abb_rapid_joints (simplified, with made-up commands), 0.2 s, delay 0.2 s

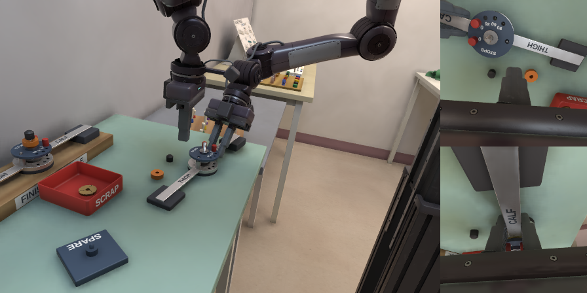R joints -7 15 -17 86 -54 -37 -9, 365 -40 867, 11 56 -82, -98 20 0, 18. L joints 63 21 -97 85 -70 -24 155, 412 55 935, 0 0 -100, -7 100 0, 0. Torso joints 945. Base. Camera 173 656 1224, 23 -87 -43, -95 -30 11
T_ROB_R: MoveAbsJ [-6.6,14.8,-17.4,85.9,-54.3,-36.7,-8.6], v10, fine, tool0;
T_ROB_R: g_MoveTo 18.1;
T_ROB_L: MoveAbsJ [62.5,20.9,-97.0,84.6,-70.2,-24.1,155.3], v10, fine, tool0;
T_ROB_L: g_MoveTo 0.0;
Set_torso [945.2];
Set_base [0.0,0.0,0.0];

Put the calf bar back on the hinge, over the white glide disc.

T_ROB_R: MoveAbsJ [-6.3,14.7,-17.8,84.6,-53.2,-36.1,-9.7], v30, fine, tool0;
T_ROB_R: g_MoveTo 0.0;
T_ROB_L: MoveAbsJ [61.4,15.6,-98.6,86.3,-71.5,-26.5,160.4], v150, fine, tool0;
T_ROB_L: g_MoveTo 0.2;
